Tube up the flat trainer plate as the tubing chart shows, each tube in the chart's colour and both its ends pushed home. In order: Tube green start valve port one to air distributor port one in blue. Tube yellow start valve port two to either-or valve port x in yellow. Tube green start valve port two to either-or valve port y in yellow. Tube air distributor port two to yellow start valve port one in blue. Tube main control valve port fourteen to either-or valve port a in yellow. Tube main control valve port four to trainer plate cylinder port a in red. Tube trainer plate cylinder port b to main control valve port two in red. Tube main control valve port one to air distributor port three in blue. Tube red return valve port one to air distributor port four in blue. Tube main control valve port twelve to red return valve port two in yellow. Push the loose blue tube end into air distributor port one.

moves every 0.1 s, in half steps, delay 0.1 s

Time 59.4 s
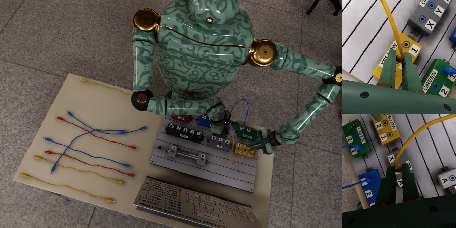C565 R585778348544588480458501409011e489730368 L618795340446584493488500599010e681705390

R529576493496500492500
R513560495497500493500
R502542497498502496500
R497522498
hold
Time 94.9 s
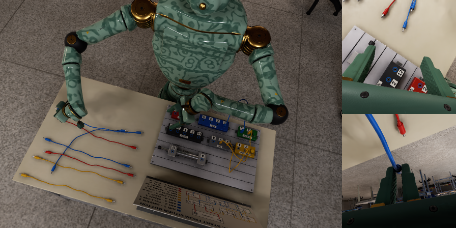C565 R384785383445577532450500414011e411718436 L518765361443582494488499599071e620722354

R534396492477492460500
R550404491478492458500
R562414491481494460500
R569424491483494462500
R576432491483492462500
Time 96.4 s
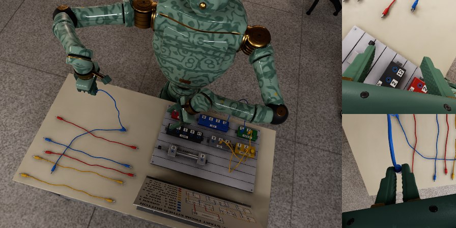C565 R443726372502600499495499400011e412693430 L518765361443582494488499599071e620722354

R578436454497416515500e545424431 L469508527
R566448460494416515500e540446445 L455524542
R554462464491416513500e530472460 L448542547497500501500
R540480469489414509500e518500471 L456564540
R534490475491414506500e510520475 L469578527
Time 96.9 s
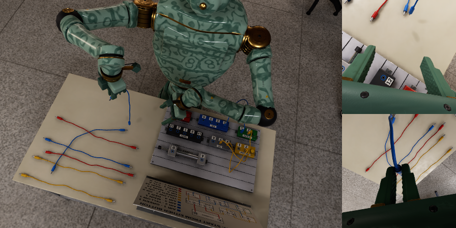C565 R461712360490599491570500428011e422682416 L507772370443582493488500599071e606730354

R535496480495418504500e506528477 L481576516
R533500487497424501500e504522483 L492568509499498502500
R529500493498436499500 L497552505
R520500499498454499500 L501536503
R510500500500476500500 L502518501
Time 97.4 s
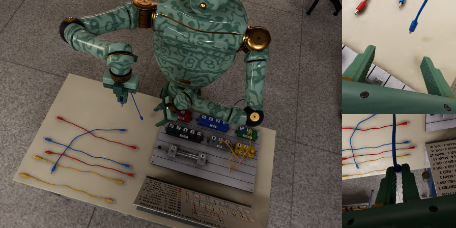C565 R470711356499598482600500491011e423688412 L503790373443582492487501599071e604741360

hold
hold
hold
L500500500
hold
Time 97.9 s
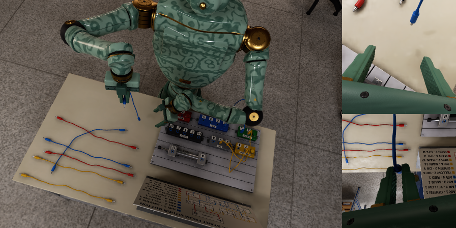C565 R471711356500598482600500497011e424688411 L504792373443582492487500599071e604742360

hold
hold
hold
hold
hold
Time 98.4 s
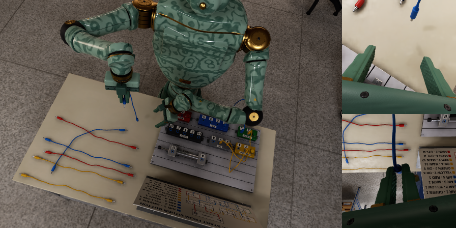C565 R471712356500598482600500497011e424688411 L504792373443582492487500599071e604742360

hold
hold
hold
hold
hold
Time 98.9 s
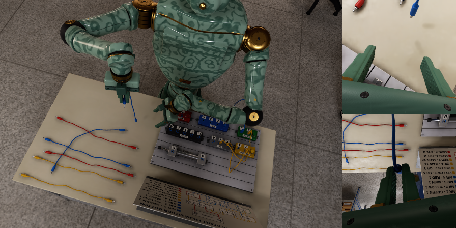C565 R471712356500598482600500497011e424688411 L504792373443582492487500599071e604742360

hold
hold
hold
hold
hold
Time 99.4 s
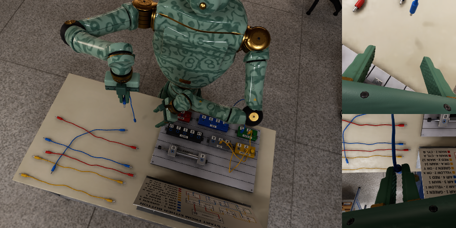C565 R471712356500598482600500497011e424688411 L504792373443582492487500599071e604742360

hold
hold
hold
hold
hold
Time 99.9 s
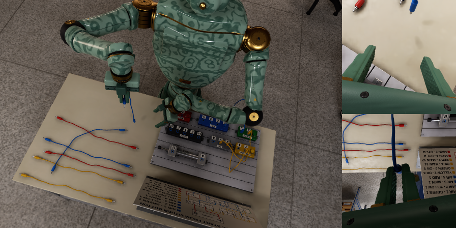C565 R471712356500598482600500497011e424688411 L504792373443582492487500599071e604742360

hold
L476508500499500497517
L448516501
L424520501501502496500
L411522499502502494500
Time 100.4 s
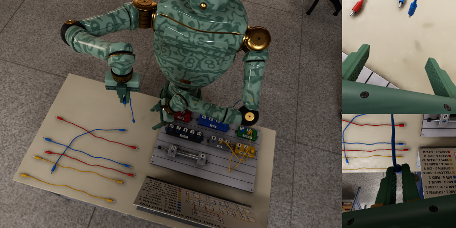C565 R471711356499598482600500497011e424688411 L498794373444583492487501599088e598742361

L411518499502500494500
L419512498501500496460
L438506499501500496500
L457502499499500497500
L477498499498500499500
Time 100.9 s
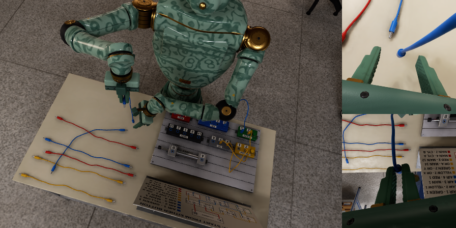C565 R471712356499598482600500497011e424688411 L476799372449586494488500599048e574742366

hold
hold
hold
hold
hold
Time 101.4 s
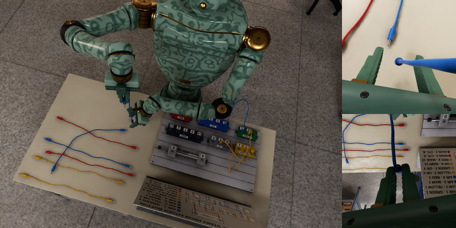C565 R471712356500598482600500497011e424688411 L473799372450586494488500599048e571741367

hold
L504502501499500497483
L506504502501500496460
L503502502501500496463
hold
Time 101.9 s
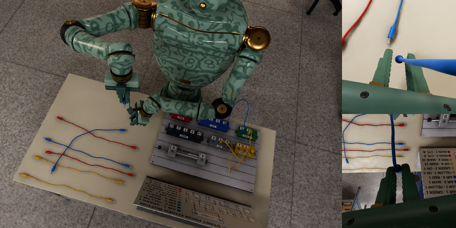C565 R471712356500598482600500497011e424688411 L474799372451587494488500599011e571741367

hold
R502500501 L500494500e500492493
R503508502504502501500 L506474499e505482486
R511518502510506500500 L514448497e515474479
R527528504514526497500 L532430493e530466467
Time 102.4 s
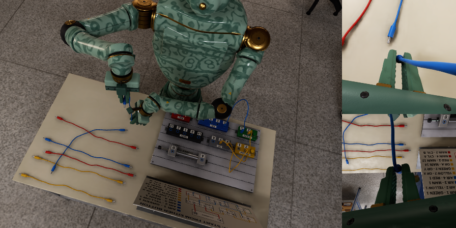C565 R471713356499599485600500496011e424688410 L474795371452587494488500599010e572737364

R544538506517548497500 L551420489501500503500e548460458
R564542510518558495500 L575420483
R579542513517560492500 L592428478
R585542514517556490500 L603440476
R589542515515552489500 L610450474
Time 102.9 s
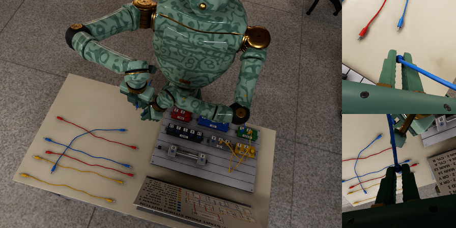C565 R487724359500600501586500450011e433685402 L493775368450586493488500599010e593726354

R594542516512550489500 L613460473500500500500
R596542515511548488500 L616466473
R598542516509546487500 L618472472
R598544516507546486500 L618480472
R600544517505544486500 L620486473500500500500
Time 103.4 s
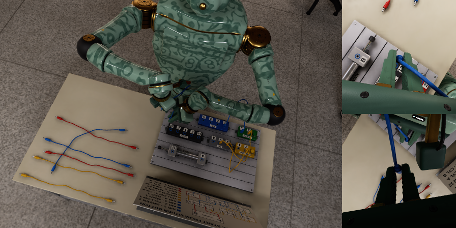C565 R513737363513599509554501416011e444688392 L525765361449586493487501599010e627719355

R600544517505544486500 L621490471
R600546517504544483500 L621494471
R600550517502544482500 L621500471502500501500
R600550517501546484500 L620506470
R600554517500546483500 L621512471
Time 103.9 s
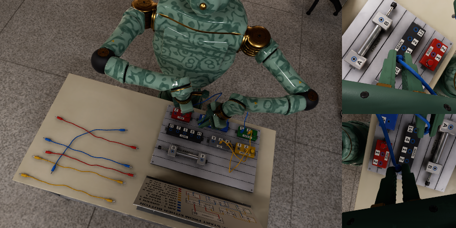C565 R538749367527596505518500402011e454694386 L555763355448585493487500599010e654715371

R600558517498548482500e556542478 L620518470
R598562516498550482500e562546480 L617526471
R594568516495552482500e570550483 L615534474500500500500
R591574516494550481500e576562489 L611544476
R585582514492532480500 L601556477499500502500
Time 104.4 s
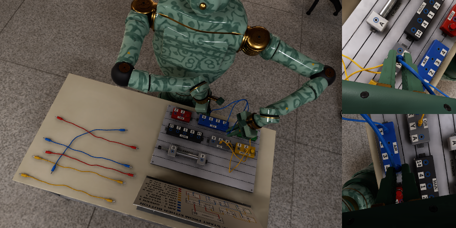C565 R567769372540590486466500406011e476709380 L591770347448585494488499599010e674707397

R574588512490510479500 L587568479
R553586507491502482500 L563572485
R534578504491500484500 L540568491
R517558504493500488500 L519554496
R506538502494500491500 L508538498
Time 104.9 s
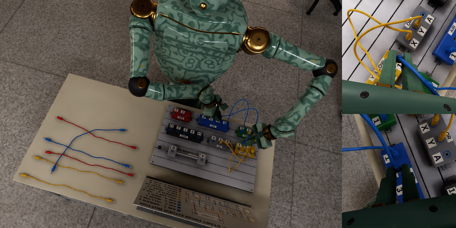C565 R582791374551582476458500409011e484729384 L609787344447584494488499599010e675708400

R500520500 L502520501
hold
hold
R500500500
hold
R497500498 L496502499
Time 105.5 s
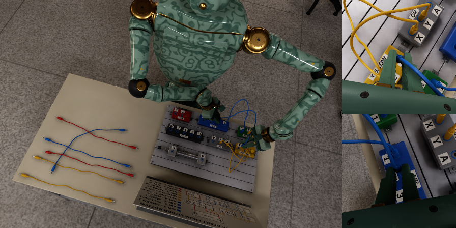C565 R583797375555580474458500409011e483735386 L610792343447585494488500599010e674710398

R495498497 L494506498
R495498497497500501500 L494508498
R497500501 L496508499
R499502502 L497510501
R500504500 L500510500
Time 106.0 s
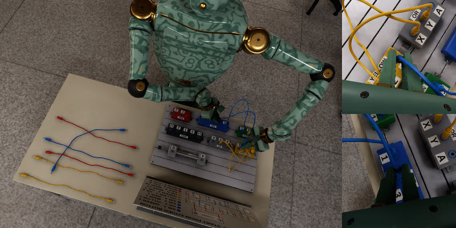C565 R582797374554580474458499409011e482735386 L609794343447585494488500599010e674711397

R500506500 L500510500
R500508500 L500510500
R500510500 L502510501
R501510503 L499510502
R501510503 L499510502
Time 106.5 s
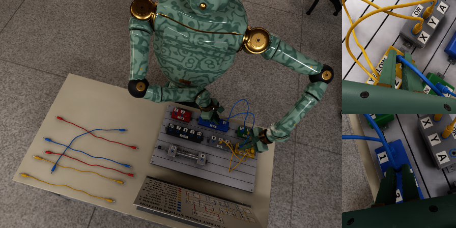C565 R582799374554580473458499409011e482736387 L609798343447585494488500599010e673712396

R500512500 L499510502
R500512500 L500510500
R498514499 L500512500
R498514499 L500514500500498500500
R499514497 L499514502
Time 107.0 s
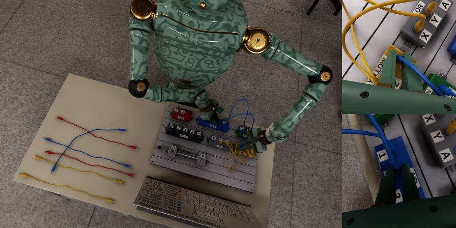C565 R582802375555579474458499409011e483738388 L609800343447585493488500599010e673714395

R499514497 L499514502
R499516497 L499516502
R499520497 L498518499
R499522497 L498520499
R499518497 L497520501
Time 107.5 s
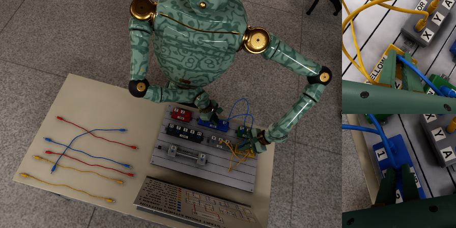C565 R582803375555579473458498409011e483740389 L609802343447585493487500599010e672715395

R498522499 L499520502
R499500497502500501500 L501502498
hold
hold
L500502500
